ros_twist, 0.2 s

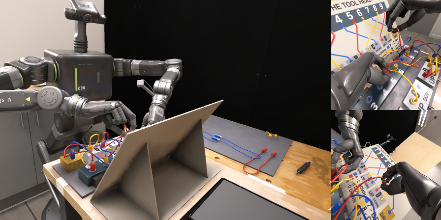R 585 -164 1036, 60 31 -74, 49 59 64, 7, tips 15 35 125, 24 57 125, 5 58 124, -10 43 56, -22 42 51. L 520 -47 951, -25 -43 -87, -86 50 0, 6, tips 16 -35 124, 23 -56 124, 7 -57 125, -10 -43 56, -22 -42 51. Base. Camera 1002 -515 1292, -60 74 -32, 76 65 8

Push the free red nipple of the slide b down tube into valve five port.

right_twist: {linear: {x: -0.001, y: 0.004, z: 0.002}, angular: {x: 0.00, y: 0.00, z: 0.00}}
right_gripper: {position: 0.000}
right_thumb: {thumb_x: 0.000, thumb_y: 0.000, thumb_z: 0.000}
right_index: {index_x: 0.000, index_y: 0.000, index_z: 0.000}
right_middle: {middle_x: 0.000, middle_y: 0.000, middle_z: 0.000}
right_ring: {ring_x: 0.000, ring_y: 0.000, ring_z: 0.000}
right_little: {little_x: 0.000, little_y: 0.000, little_z: 0.000}
left_twist: {linear: {x: 0.000, y: 0.000, z: 0.000}, angular: {x: 0.00, y: 0.00, z: 0.00}}
left_gripper: {position: 0.000}
left_thumb: {thumb_x: 0.000, thumb_y: 0.000, thumb_z: 0.000}
left_index: {index_x: 0.000, index_y: 0.000, index_z: 0.000}
left_middle: {middle_x: 0.000, middle_y: 0.000, middle_z: 0.000}
left_ring: {ring_x: 0.000, ring_y: 0.000, ring_z: 0.000}
left_little: {little_x: 0.000, little_y: 0.000, little_z: 0.000}
cmd_vel: {linear: {x: 0.000, y: 0.000}, angular: {z: 0.00}}
